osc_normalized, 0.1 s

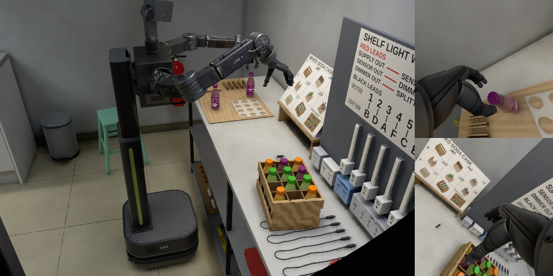R 499 -443 1252, 0 0 -100, 100 -1 0, 81, tips 13 -10 103, 18 89 104, 3 90 105, -11 90 102, -24 88 86. L 691 363 1009, 0 0 -100, -95 -31 0, 50, tips 12 -8 105, 20 -71 105, 5 -70 105, -9 -34 56, -18 -33 50. Base. Camera -67 -1657 1806, 19 83 -52, 97 -23 -1

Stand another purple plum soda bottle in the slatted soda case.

[0.000, 0.000, 0.000, 0.000, 0.000, 0.000, -1.00, 0.000, 0.000, 0.000, 0.000, 0.000, 0.000, 0.000, 0.000, 0.000, 0.000, 0.000, 0.000, 0.000, 0.000, 0.000, 0.015, 0.025, -0.078, 0.000, 0.000, 0.000, -0.16, 0.000, -0.018, 0.000, 0.000, 0.020, 0.000, 0.000, 0.014, 0.000, 0.000, 0.000, 0.000, 0.000, 0.000, 0.000, 0.000, 0.000, 0.000]
